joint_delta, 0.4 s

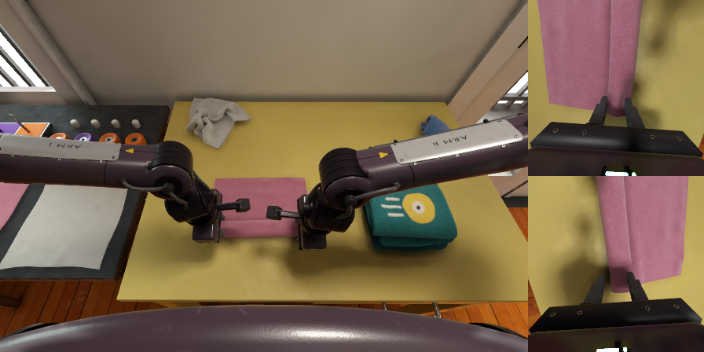R joints 91 35 -118 125 -59 -27 84, 363 -90 823, 22 10 -97, 97 -1 22, 40. L joints 86 42 -114 121 -60 -24 73, 378 113 810, 18 -10 -98, -98 0 -18, 30. Torso joints 717. Base. Head 0 56. Camera 126 0 1416, 56 0 -83, 0 -100 0

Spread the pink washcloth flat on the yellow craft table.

R499499497506502482503500 L506505503514493494509504 B500500500
